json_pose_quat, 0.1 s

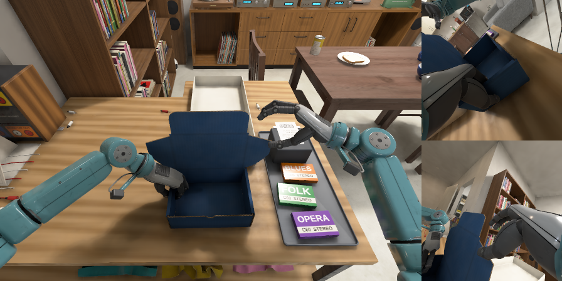R 516 -144 244, 14 85 -51, 51 38 77, 60, tips 15 9 124, 22 84 125, 4 84 125. L 453 112 34, 0 0 -100, -9 100 0, 3, tips 14 -38 124, 18 -56 125, 4 -57 124. Base. Head 0 46. Camera 136 0 598, 70 0 -72, 0 -100 0
{"right": {"position": [0.516, -0.144, 0.244], "rotation": [0.075, -0.267, -0.826, -0.490], "gripper": 0.060, "thumb": [0.015, 0.009, 0.124], "index": [0.022, 0.084, 0.125], "middle": [0.004, 0.084, 0.125]}, "left": {"position": [0.453, 0.112, 0.034], "rotation": [0.001, 0.046, -0.999, 0.000], "gripper": 0.003, "thumb": [0.014, -0.038, 0.124], "index": [0.018, -0.056, 0.125], "middle": [0.004, -0.057, 0.124]}, "base": [0.000, 0.000, 0.000], "head": [0.000, 0.800]}

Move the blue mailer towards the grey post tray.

{"right": {"position": [0.517, -0.109, 0.243], "rotation": [0.064, -0.254, -0.827, -0.498], "gripper": 0.059, "thumb": [0.015, 0.010, 0.124], "middle": [0.005, 0.084, 0.125]}, "left": {"position": [0.453, 0.114, 0.027], "rotation": [0.002, 0.047, -0.999, -0.002], "gripper": 0.000, "thumb": [0.017, -0.066, 0.111], "index": [0.020, -0.036, 0.115], "middle": [0.005, -0.045, 0.118]}, "head": [0.001, 0.801]}
